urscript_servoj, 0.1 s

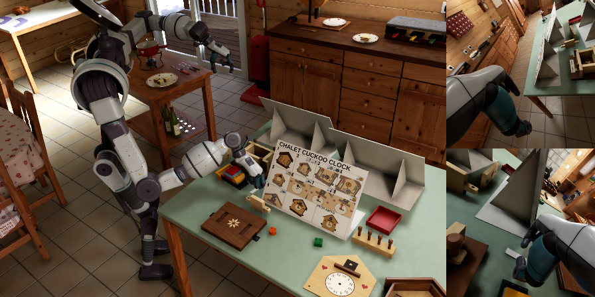R joints 22 18 -11 104 -14 -97 63, 634 -340 30, -1 -1 -100, 55 -83 0, 11, tips 24 36 133, 26 80 135, 9 54 93. L joints 100 77 -88 127 67 -61 41, 578 301 352, 0 -1 -100, -97 26 0, 46, tips 21 -12 153, 21 -104 154, 8 -54 93. Torso joints 552. Base. Camera 446 -1797 1295, 3 82 -58, 99 -10 -9
servoj([0.3884, 0.3172, -0.1889, 1.8174, -0.2493, -1.6987, 1.0926]) # right
rq_move(231) # right
set_thumb([0.024, 0.036, 0.133]) # right
set_index([0.026, 0.080, 0.135]) # right
set_middle([0.009, 0.054, 0.093]) # right
servoj([1.7525, 1.3412, -1.5423, 2.2196, 1.1773, -1.0695, 0.7227]) # left
rq_move(156) # left
set_thumb([0.021, -0.012, 0.153]) # left
set_index([0.021, -0.104, 0.154]) # left
set_middle([0.008, -0.054, 0.093]) # left
set_torso([0.552])
set_base([0.000, 0.000, 0.0000])

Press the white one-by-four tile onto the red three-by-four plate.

servoj([0.3727, 0.3143, -0.1902, 1.7920, -0.2577, -1.6520, 1.1089]) # right
rq_move(232) # right
set_thumb([0.024, 0.036, 0.134]) # right
set_index([0.026, 0.080, 0.136]) # right
set_middle([0.009, 0.054, 0.092]) # right
servoj([1.7527, 1.3414, -1.5421, 2.2205, 1.1770, -1.0699, 0.7234]) # left
set_thumb([0.021, -0.013, 0.153]) # left
set_base([0.000, 0.000, -0.0001])
